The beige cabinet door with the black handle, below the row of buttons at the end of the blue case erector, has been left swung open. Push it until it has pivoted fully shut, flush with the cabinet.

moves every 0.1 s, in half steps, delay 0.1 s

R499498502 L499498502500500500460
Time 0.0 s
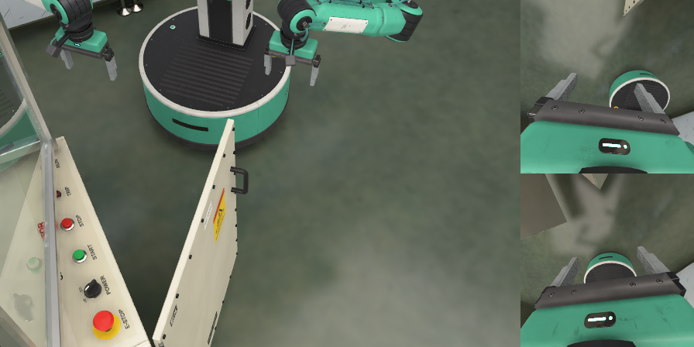C557 R401787511500600500405500530110e343762577 L528796518500600501405500530110e600780559

L491500487499502502460e496498493
L480502466500506508460e488488484
L468504441501510513460e480488474
L459508424500514516460e467500462
L454510412499516518463e460512456
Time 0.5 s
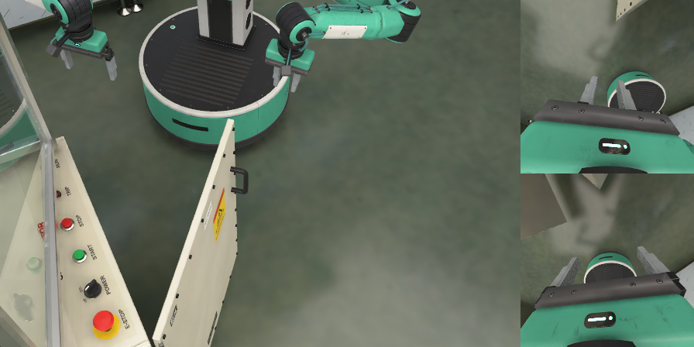C557 R401787511500600500405500530110e344762577 L523797509494600501407493535027e598778556

L452512412500516521500
L450510410500516521500
L452508412499516520500
L452506412499516520500
L450504411499514520500
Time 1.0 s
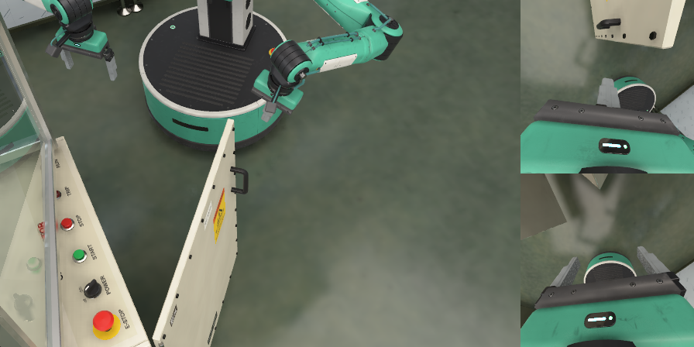C557 R401787511500600501405500530110e344763577 L511800485475597505416476548000e586782544

L453500416499514518500
L455498423497514518500
L460498435498512516500
L470498450499508512500
L481496470498506508500
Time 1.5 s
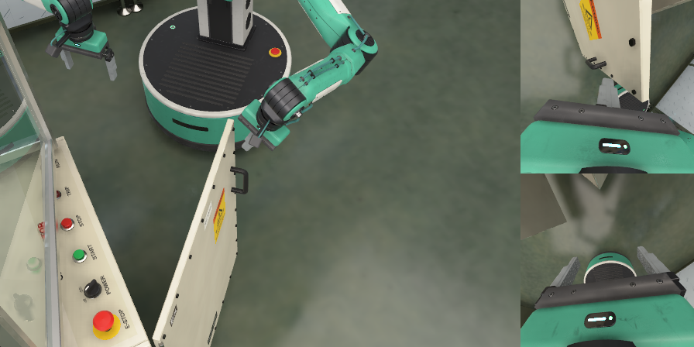C557 R401787511500600501405500530110e344762577 L500801464461592509427463558000e568784532

hold
hold
L499498502
hold
L489498503
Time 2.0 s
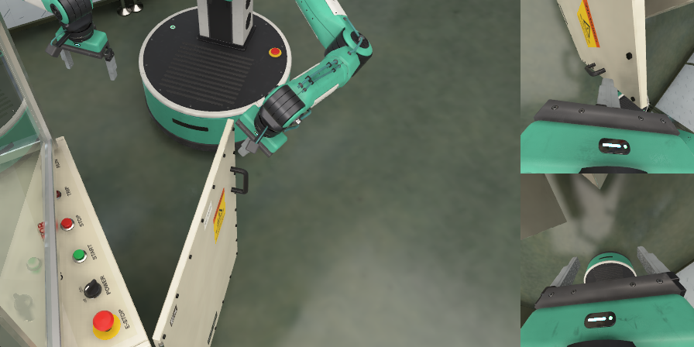C557 R401787511500600501405500530110e344762577 L498801461459591509429462559000e565784530

L475496508496502501500
L466496511493502502500
L464498511491502502500e496500499
L458498511491504502500
L449496513491506502500
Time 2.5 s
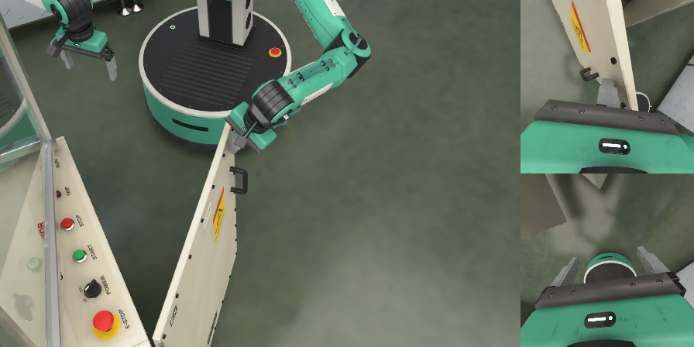C557 R401787511500600501405500530110e344762577 L491801463458591506431464562000e564784530

L434496513489506503500
L423496514484506504500
L411498513482508503500
L400498510482508505500
L391498505482510505500
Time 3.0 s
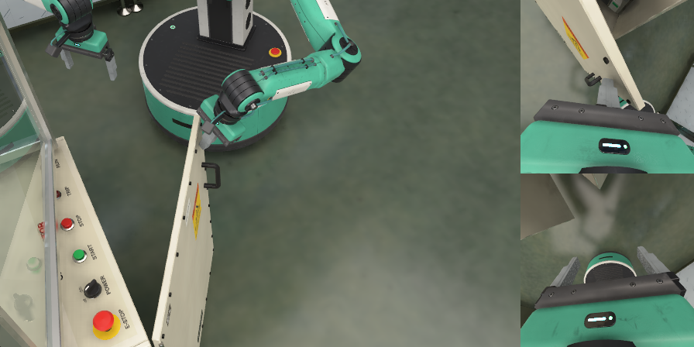C557 R401787511500600501405500530110e344762577 L468801465455589495436472572000e555787527

L392498501480510505500
L395496498480510505500e436500482
L400496493480508505500e438496485
L405496490480508505500
L410498488482508505500
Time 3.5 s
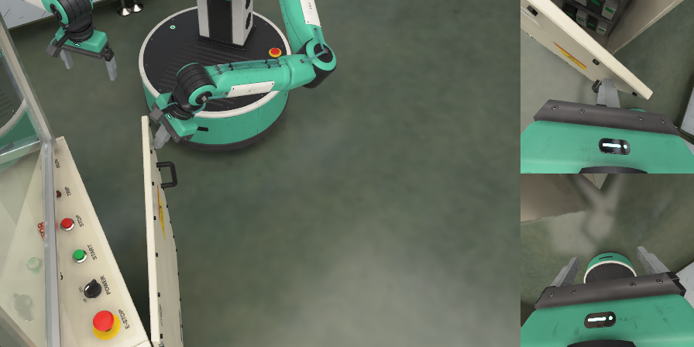C557 R401787511500600501405500530110e344762577 L443801464451586485443481580000e541787523

L417498485484506504500
L424498483484506504500
L430496483484506504500
L437496481487506503500
L443496480489504503500
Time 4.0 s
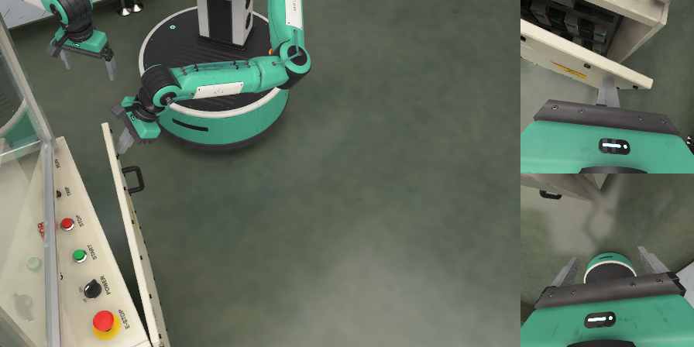C557 R401787511500600501405500530110e344762577 L420801459447581477449492586000e522786521

L449498482489504503500
L455498483489504503500
L461496485491504502500
L466498487493502502500
L472498488493502502500
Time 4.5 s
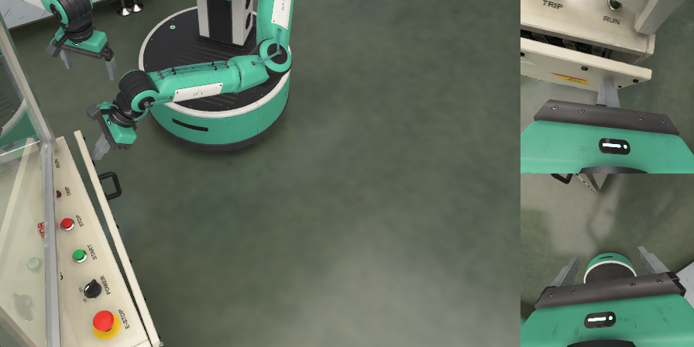C557 R401787511500600500405500530110e344762577 L409801454444578472453497588000e513785521

L477498492493502502500
L483496493
L489496495
hold
L498496499498500501500
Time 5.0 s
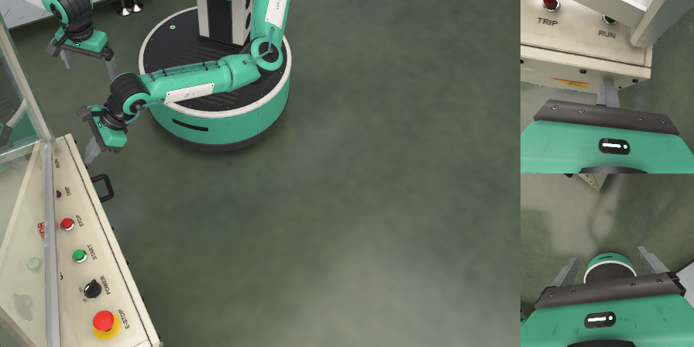C557 R401787511500600500405500530110e344762577 L405801452443577471454500589000e507784522

hold
hold
L511496507e513500497
L531496517499500502540e542508497
L557492528500500500540
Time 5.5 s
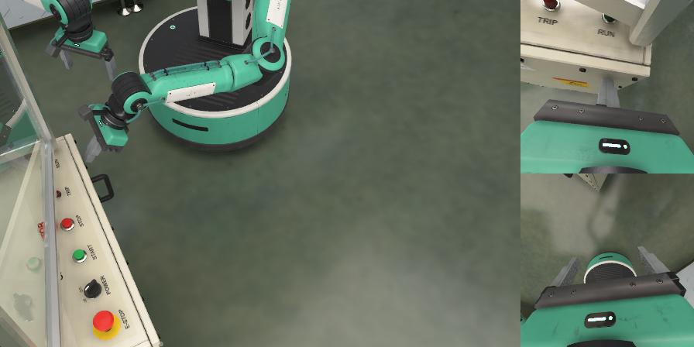C557 R400787511500600501405500530110e344762577 L406801453443577470454500589000e508784521

L574488539500500500540
R501498502 L581482543500500500540
L581478543502500501540
L568476538502502501540
L552480529502502501540
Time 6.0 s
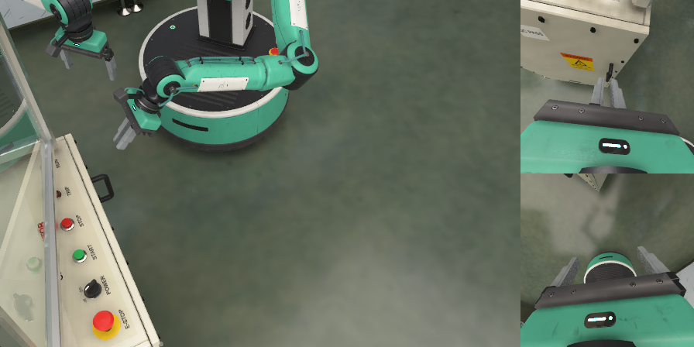C557 R401787511500600500405500530110e343762577 L426797463443576470453500588023e530788521

L531486517500500500540
L512492508501500498540
L501496504501500498537
L499498502500500500500
hold
